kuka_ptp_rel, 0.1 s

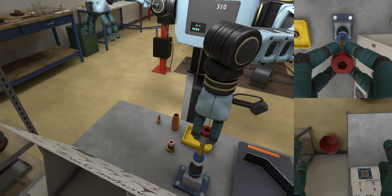R joints 6 108 12 117 -66 98 120, 365 -372 347, 0 0 -100, 0 100 0, 112, tips 19 -66 131, 19 66 131, -19 66 131, -19 -66 131. L joints 87 18 -78 58 -99 98 40, 593 123 233, 0 0 -100, 100 1 0, 6, tips 19 10 131, 19 -13 131, -19 -12 131, -19 11 131. Torso joints 787. Base. Camera 914 136 554, -71 -39 -59, -48 88 0

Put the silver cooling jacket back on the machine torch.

L: PTP_REL {A1 -0.60, A2 0.09, A3 -0.23, A4 0.12, A5 -0.24, A6 -0.65, A7 0.03}
L: GRIP(3.3)
